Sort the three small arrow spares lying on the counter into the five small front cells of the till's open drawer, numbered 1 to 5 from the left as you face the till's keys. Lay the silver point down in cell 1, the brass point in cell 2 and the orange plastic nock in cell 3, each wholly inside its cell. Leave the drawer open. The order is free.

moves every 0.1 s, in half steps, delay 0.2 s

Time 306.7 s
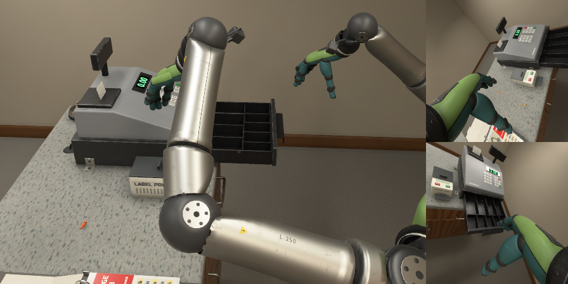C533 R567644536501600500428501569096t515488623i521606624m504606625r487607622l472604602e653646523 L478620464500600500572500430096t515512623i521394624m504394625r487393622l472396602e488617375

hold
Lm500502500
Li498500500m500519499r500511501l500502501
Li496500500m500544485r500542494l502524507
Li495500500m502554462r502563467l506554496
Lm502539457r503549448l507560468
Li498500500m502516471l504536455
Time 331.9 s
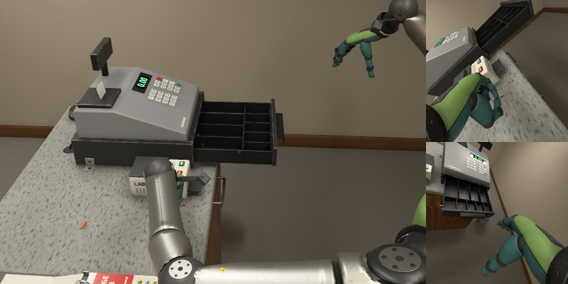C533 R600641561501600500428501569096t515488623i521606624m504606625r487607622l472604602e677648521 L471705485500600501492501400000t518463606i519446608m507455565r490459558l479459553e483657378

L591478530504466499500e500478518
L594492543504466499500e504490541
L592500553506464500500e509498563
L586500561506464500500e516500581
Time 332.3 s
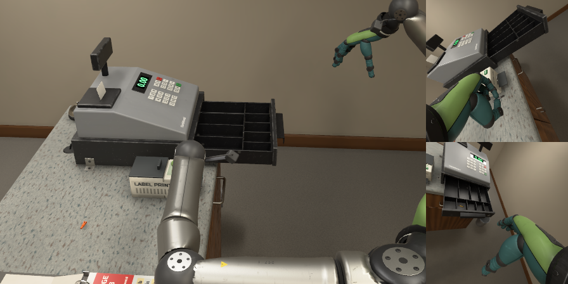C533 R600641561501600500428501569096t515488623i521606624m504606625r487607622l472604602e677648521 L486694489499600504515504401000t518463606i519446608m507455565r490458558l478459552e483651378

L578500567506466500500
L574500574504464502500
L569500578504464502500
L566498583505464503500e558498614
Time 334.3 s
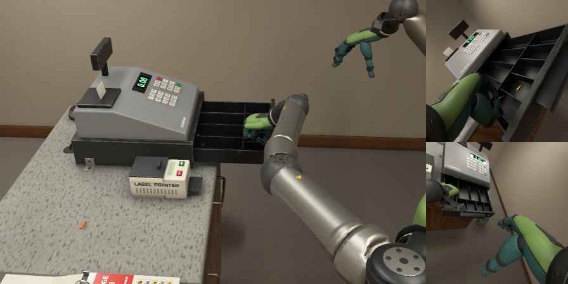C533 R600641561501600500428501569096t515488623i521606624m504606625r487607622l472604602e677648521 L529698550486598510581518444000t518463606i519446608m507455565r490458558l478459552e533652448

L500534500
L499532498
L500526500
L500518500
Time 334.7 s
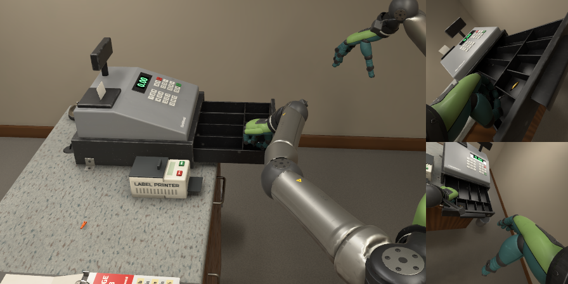C533 R600641561501600500428501569096t515488623i521606624m504606625r487607622l472604602e677648521 L529704551486598511580517443000t518463606i519446608m507455565r490458558l478459552e534656448

L500510500
L500504500
Lt501497499i501505497r500499499
hold
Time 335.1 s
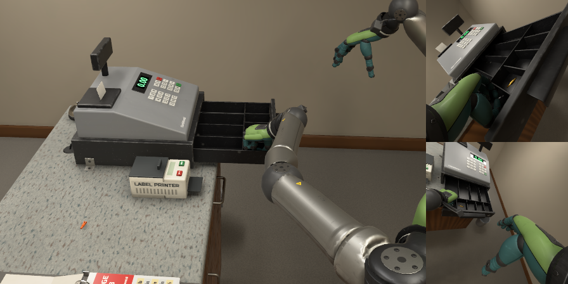C533 R600641561501600500428501569096t515488623i521606624m504606625r487607622l472604602e677648521 L529708551486598511580517443000t518463606i519446608m507455565r490458558l478459552e534658447

hold
Lt500498500i500502499
Lt499500500i500499500r500501500
Lt500501500
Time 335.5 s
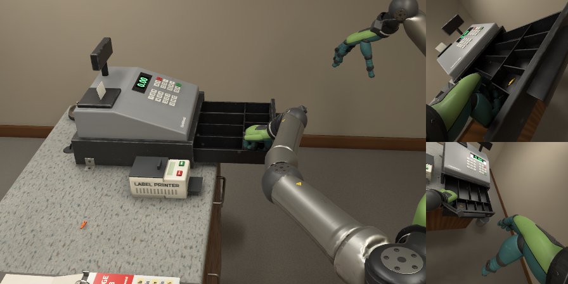C533 R600641561501600500428501569096t515488623i521606624m504606625r487607622l472604602e677648521 L529708551486598511580517443000t518464606i519446608m507455565r490458557l478459552e534658447

Lt500502500i500498500
Lt500503500i499497500
Lt500504500i499494500m500501504r500500503l500500502
Lt500502500m500500506r500500504
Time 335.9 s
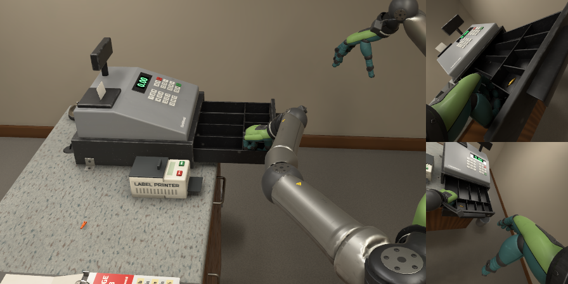C533 R600641561501600500428501569096t515488623i521606624m504606625r487607622l472604602e677648521 L529708551486598511580517443000t518465606i519445608m507455565r490459557l478459552e534658447

Lm500500506r500501503l500502505
L500494500m500500505r500500502l501501504
L498484501r500500502l501501503
L498470501r500500502
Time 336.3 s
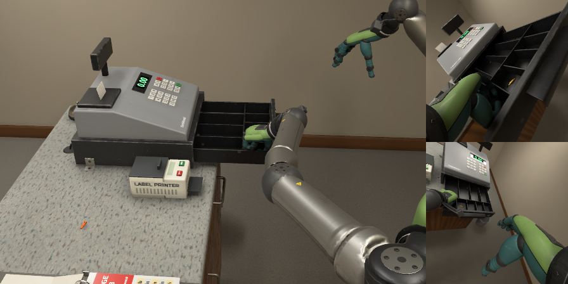C533 R600641561501600500428501569096t515488623i521606624m504606625r487607622l472604602e677648521 L529708551486598511580517443005t518467606i518439608m507456570r490459561l478460555e534658447

L500456500r500500502l500500501e497470503
L499442496r500500502l500500501
L492428488r500500502
L478436468499498498500m499500501
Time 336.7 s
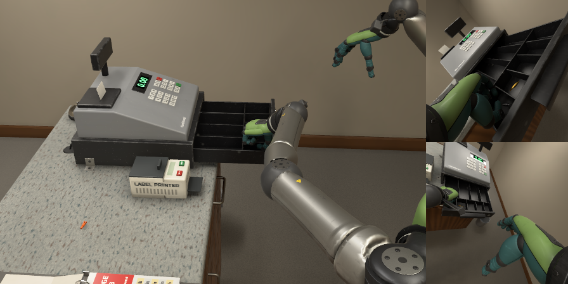C533 R600641561501600500428501569096t515488623i521606624m504606625r487607622l472604602e677648521 L529703551486598511580517443005t518467606i518439608m507456573r490459563l479461558e534654448

L458460438500496497500r500501501
L443480420503494497500e401492437
L434492417503492495500e406498430
L428498419503492495500e416504427
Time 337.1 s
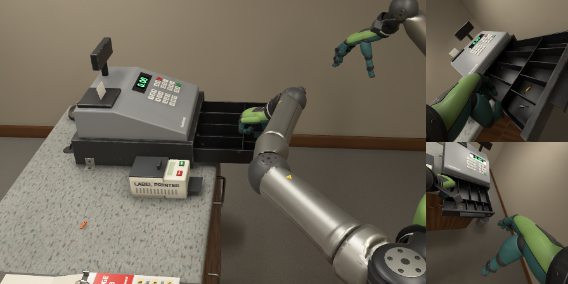C533 R601641561501600499428501569096t515488623i521606624m504606625r487607622l472604602e677648521 L524689544487599511581517444005t518467606i518439608m506456574r490459565l478461559e523649442

L427502423503492495500e426506426
L422502427503490495500e435506427
L419500430503490495500e443506427
L417500434503490495500e451506427
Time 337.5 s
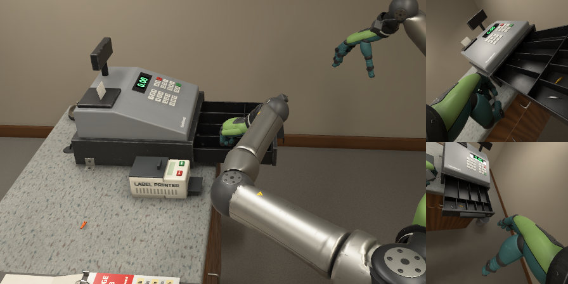C533 R600641561501600499428501569096t515488623i521606624m504606625r487607622l472604602e677648521 L509688526489598514585516450005t518467606i518439608m506456574r490460566l478461559e504649426

L416502435503492495500e456504427
L414502439503492495500e463504429
L411502442505490496500e467504431
L411504442505490496500
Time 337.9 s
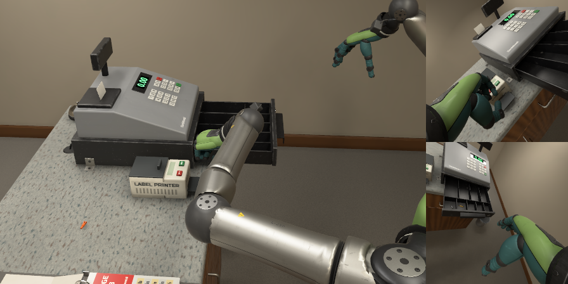C533 R600641561501600500428501569096t515488623i521606624m504606625r487607622l472604602e677648521 L493688513491598516589515456005t518467606i518439608m506456574r490460566l478461559e493650410

L411504445505492496500
L411504447505492496500
L406506449505490496500e485502445
L405510450505490496500e488500449
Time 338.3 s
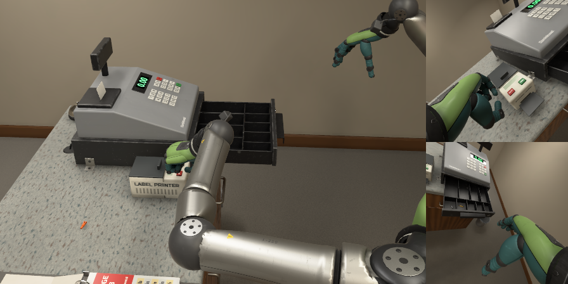C533 R600641561501600500428501569096t515488623i521606624m504606625r487607622l472604602e677648521 L472689499494598519592513463005t518467606i518439608m506456574r490460566l478461559e486651395

L407510453505492496500e492502457
L407514456506492498500e493506464
L406514457506490498500e497506471
L405518460506490498500e497508481
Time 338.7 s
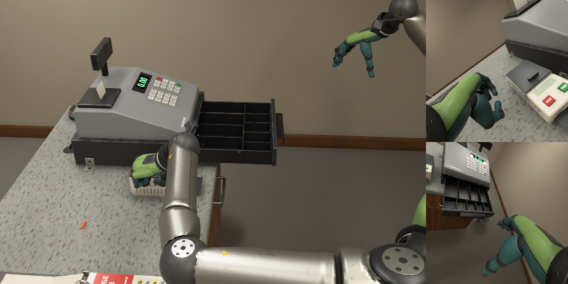C533 R600641561501600500428501569096t515488623i521606624m504606625r487607622l472604602e677648521 L451691488496598521595511470005t518467606i518439608m506456574r490460566l478461559e484652384

L405522463506490498500e499510490
L405528465506492498500e502510499
L403532470504492499500
L410538474504492499500
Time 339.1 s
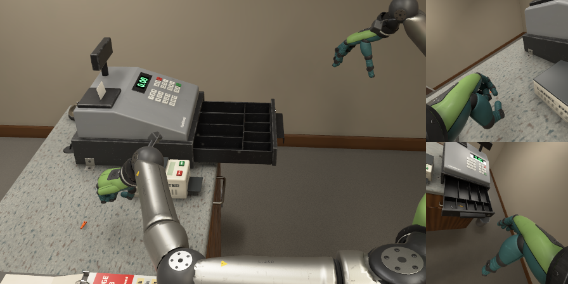C533 R600641561501600500428501569096t515488623i521606624m504606625r487607622l472604602e677648521 L430695480497597525597509477005t518467606i518439608m506456574r490460566l478461559e483654380

L422544482
L437546488503496500500
L456548495
L476540502
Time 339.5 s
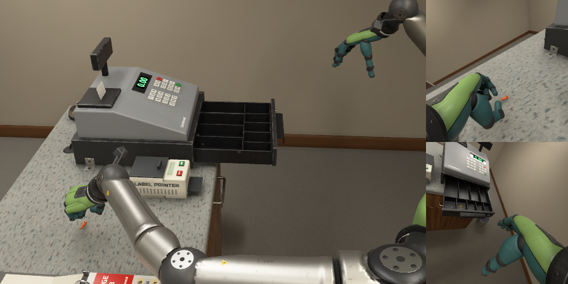C533 R600641561501600500428501569096t515488623i521606624m504606625r487607622l472604602e677648521 L411703474497596528598508482005t518467606i518439608m506456574r490460566l478461559e484657384

L488532508
L497520505
hold
hold
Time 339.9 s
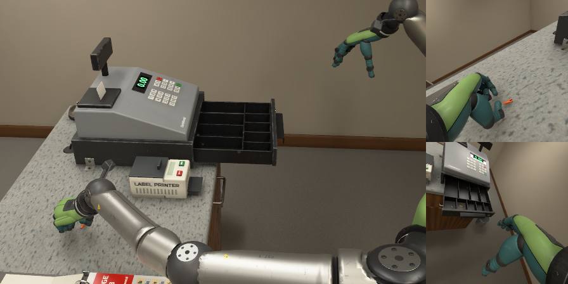C533 R600641561501600500428501569096t515488623i521606624m504606625r487607622l472604602e677648521 L404711474497596529598508483005t518467606i518439608m506456574r490460566l478461559e486661391

hold
L505508512t500503500i499497500
L507516520
L510524521
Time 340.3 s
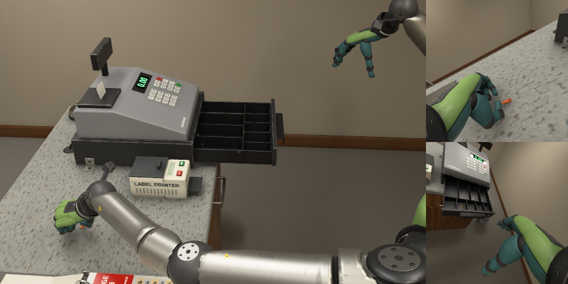C533 R600641561501600500428501569096t515488623i521606624m504606625r487607622l472604602e677648521 L404712474496596529598509483005t518468606i518439608m506456574r490460566l478461559e487661392

L506524513
L504522507
L501514504
hold
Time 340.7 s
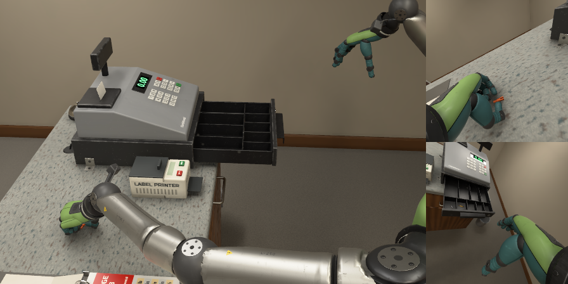C533 R600641561501600500428501569096t515488623i521606624m504606625r487607622l472604602e677648521 L406717478496596529598509483009t518470606i518436608m506456574r490460566l478461559e488663396

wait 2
L500504500t500496501i501505500
hold
Li501506500
Lt499498500i500506499
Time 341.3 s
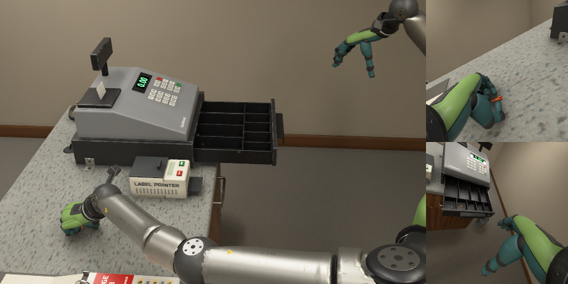C533 R600641561501600500428501569096t515488623i521606624m504606625r487607622l472604602e677648521 L406718479496596529598509483008t518469606i518437608m506456574r490460566l478461559e489664397

Lt499498500i500505499
L500502500t499498500i500505500
Lt500497500i501505500
Lt500502500i500500499
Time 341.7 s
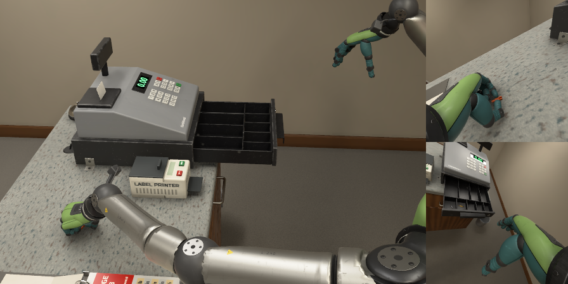C533 R600641561501600500428501569096t515488623i521606624m504606625r487607622l472604602e677648521 L406718479496596529598509483000t518465606i519444608m506456574r490460566l478461559e489664397

Lt500499499i500502498m500500499r500500499
Lt500498498i500503497m500500497r500500497l501500497
L500502500
Lt500497499m500500497r500500497
L500502500i500503499m500500497r500500497l500500498
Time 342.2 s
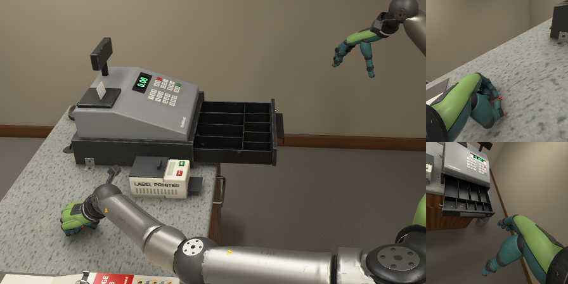C533 R600641561501600500428501569096t515488623i521606624m504606625r487607622l472604602e677648521 L406718479496596529598509483000t518465605i519446607m506456573r490460564l479461558e489664397

Lm500500497l500500498
L500504500t500498500m500500497r500499498l500499498
Lm500500497
Lr500499499l500499499
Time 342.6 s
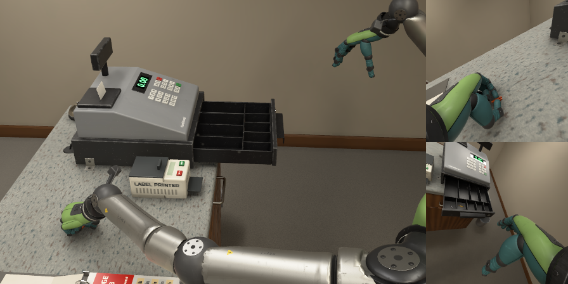C533 R600641561501600500428501569096t515488623i521606624m504606625r487607622l472604602e677648521 L406718479496596529598509483000t518464605i519446607m506456569r490460561l479461555e489664397

Lt500497499i501504498m500500498r500499498l500499499
hold
Lr500499498l500499499
hold
L500496500
L500490500
L501476502i500503499
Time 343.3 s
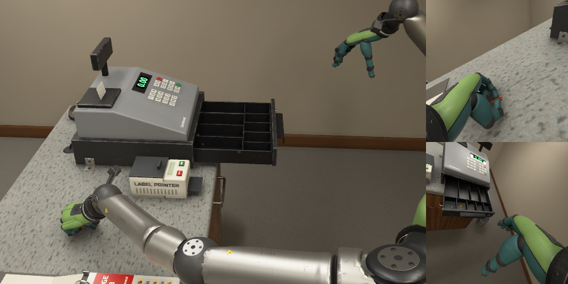C533 R600641561501600500428501569096t515488623i521606624m504606625r487607622l472604602e677648521 L406718479496596529598509483000t518464605i519446607m506456565r490458557l478458552e489664397

L506462500t500498500i500502500m500500501r499500501l501501501
L520454499i500502499r500500502
L540454498500502500500m500500502l500501502
L563462497t501497499i501503498r500500502
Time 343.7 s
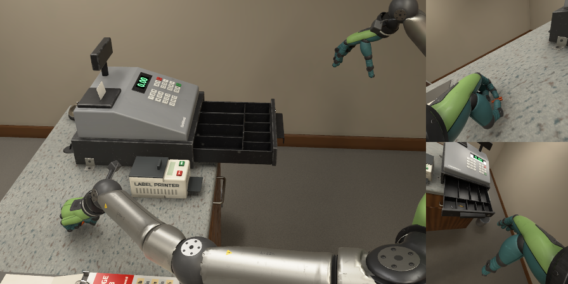C533 R600641561501600500428501569096t515488623i521606624m504606625r487607622l472604602e677648521 L406715479496596529598509483000t518464606i519446608m506456565r490458557l478458552e488662395

L583472495499504498500
L598482495499506498500
L604488496l501500500e493492446
L608494494499504498500t500496498i500504498r500500499l501500499e495492454
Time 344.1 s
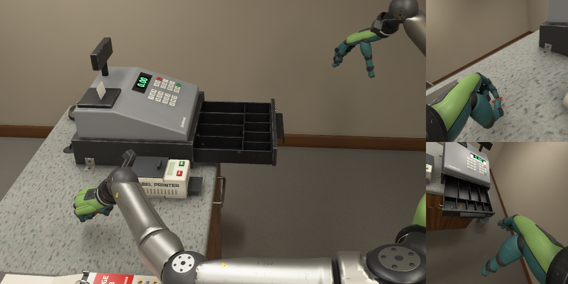C533 R600641561501600499428501569096t515488623i521606624m504606625r487607622l472604602e677648521 L420705478496596528598509482000t518464606i519446608m506456567r490458560l478460555e484660382

L610498496499506498500m500500499e497498463
L610504496m500500498r500500498l500499498e499502472
L611506495500504497500r500499498
L607512496499506498500
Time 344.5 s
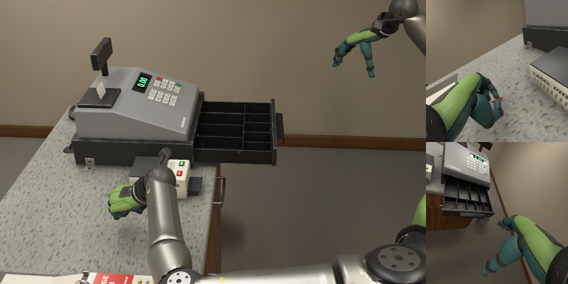C533 R600641561501600499428501569096t515488623i521606624m504606625r487607622l472604602e677648521 L443703477497596529597509478000t518464606i519446608m506456567r490458560l479460554e483659372

L600518497499506498500
L587530497
L566540497499502498500
L544546499
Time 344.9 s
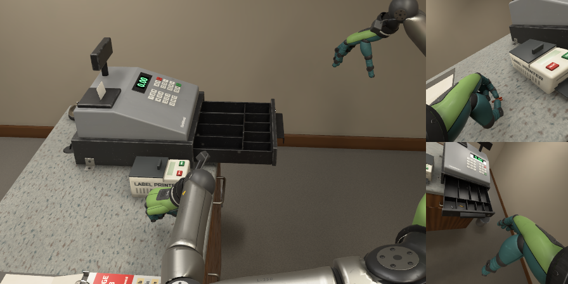C533 R600641561501600499428501569096t515488623i521606624m504606625r487607622l472604602e677648521 L466705475498596529596509475000t518464606i519446608m506456565r490458558l478459552e483661369

L524546501500502500500t501497499i501503499m500500501r500500501e503512503
L508540501r500501501l500501501
L500528500m500500502r500501502l501501502
L500518500i500503498
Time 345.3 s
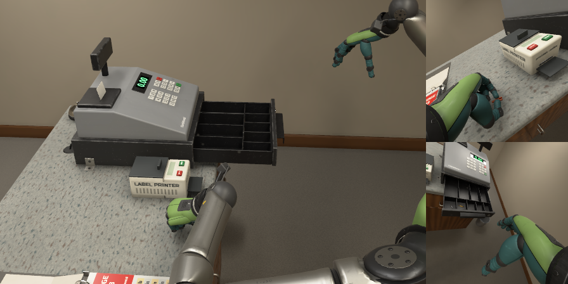C533 R600641561501600500428501569096t515488623i521606624m504606625r487607622l472604602e677648521 L476713475499596528596509474000t518464606i519446608m506456565r490458558l478459552e484665370

hold
hold
hold
Ri499500500m500493500r500499500
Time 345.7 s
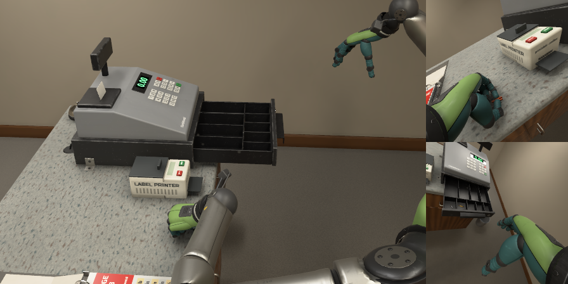C533 R600641561501600500428501569096t515488623i521606624m504606625r487607622l472604602e677648521 L476718475499596529596509474000t518464606i519446608m506456567r490459560l479460554e484666370

Ri497500500m500467494r500480501l501492504
Ri495500500m501445473r501448487l503463506
Rm502451457r502439457l507439486
Ri497500500m502475462r502461448l506449460
Rm501493480r502488463l504476457
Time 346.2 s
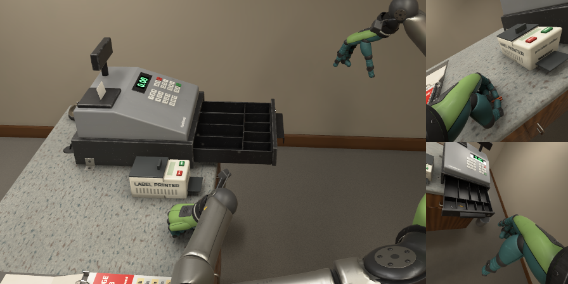C533 R600641561501600500428501569084t515488623i518605624m504569616r488579621l473589608e677648521 L476718475499596529596509474000t518464606i519446608m506456567r490459560l479460554e484666370

Rm500498493r501499489l500497473
Rm500499495r500500498l500501490
Rt500502501i500493502m500500496r500500497l500501496 Lt500498500i500503499
R490504495t500508501i500488501 L499502498t500499500i500501500
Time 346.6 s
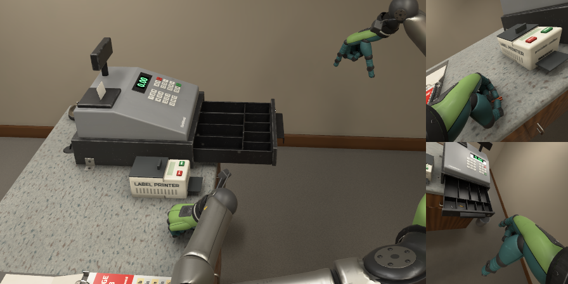C533 R600641561501600500428501569072t515488623i515605624m506543578r490540570l479539562e677648521 L476718475499596529596509474000t518464606i519446608m506456567r490459560l479460554e484666370

R481508487t500512501i500485498 Lt500501500i500499500
R469514479t500513501i500489494 Lt500502500
R458518473500498500500i500489487 L500502500t500503500i500498500
R446524464500496500500i501489485 Lt500503500i500497500
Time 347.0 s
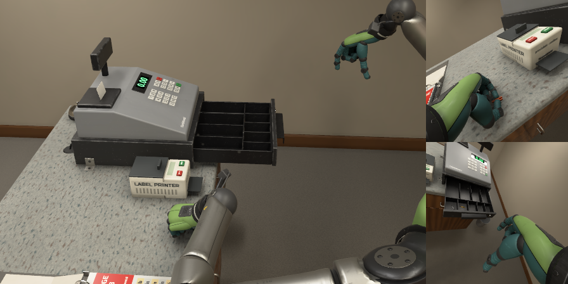C533 R598642559501600500428501569055t515496624i515589624m506544574r490540566l478539560e676648521 L476718475499596529596509474000t518465606i519446608m506456567r490459560l479460554e484666370

R433528455498494501500t500501497i501490489 L500500500t500506501i499493500m500500501r500500501l500500501
R424532451500490503500t500505493i501490496 Lt500509502i499492499m500500502r500501503l500501502
R419536448500488503500t500511485i501490499 L500498500t499508503m500499503r500501504l500502503
R416538445500488503500t501511484i501495500 L500492500t499506501m500500505r500501503
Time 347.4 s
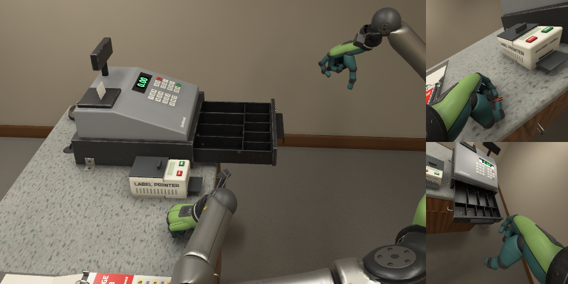C533 R585647550500600499426500567040t515504624i516575608m506544574r490540566l478539560e670651522 L476718475499596528596509474006t518469606i518440608m506456568r490459561l479460555e484666370

R416538445500486503500t501509489i501495500 L500482500r500500502l500500502
R415540444500486503500t501509495i501496500e448516497 L497464497t500500499m500501503r500500502
R416538445500486503500t501510499 L494450492499502498500t500496499l500500501
R418538444500486503500i500499500 L483438480494506500500t500495500m500500501l500500501
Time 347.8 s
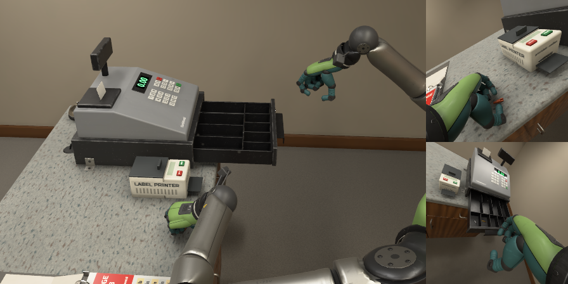C533 R567655539498600499419499559022t517518607i518566608m506544574r490540566l478539560e659655522 L476715475499596528596509474015t517476607i518436607m506456573r490460564l479461558e484665370

R419540445500488503500t500500499i500497499m500500499r500500499l500500498 L474432467492508499500t500496500
R419540448500488503500t500498500i500499500m501500500r500501500l500500499 L463434453490510501500
R418542447500486503500t500502500m500500501 L454434442487514500500e499458443
R418542447500486503500m500500501 L449442433486516499500e503460439
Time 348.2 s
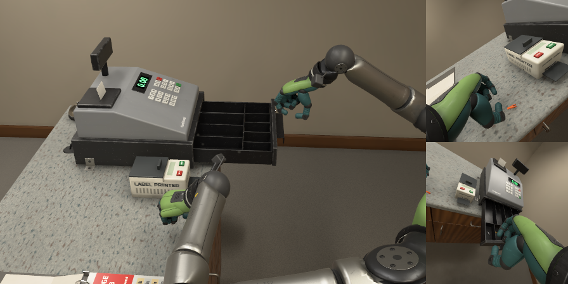C533 R551663528497600499414498552013t517526606i518564608m506544574r490540566l478539560e646659521 L473704470500597525595507470010t517471607i518436607m506457574r490460566l478461559e483660365

R418542447500486503500t500505500 L445446429487514500500e506468437
R418540447500488503500t500501499i500498499m500500499r500500499 L443454427486514502500
R421542447500488503500t500502500i499501500m500500499r500499500 L443456427486514502500
R421546447500486503500m499500500 L442460426486514502500
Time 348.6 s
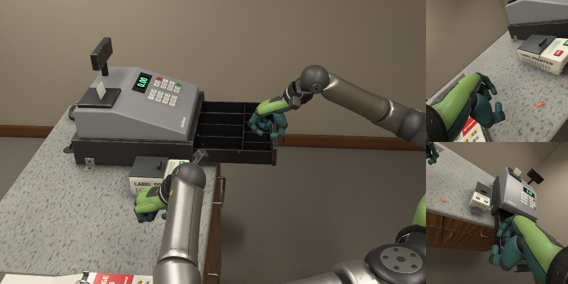C533 R531673515495600498409497541010t517529607i518563608m506543575r490541566l478539559e633663517 L460689454502599514591504458009t517470606i518436607m506457574r490460566l478461559e484652352

R421546447500486503500m500500501 L444462425487514503500
R421546447500488503500e445510466 L447468429490512503500
R421546447498488504500 L451472437491510502500
R423546450498486504500 L460478450493508501500
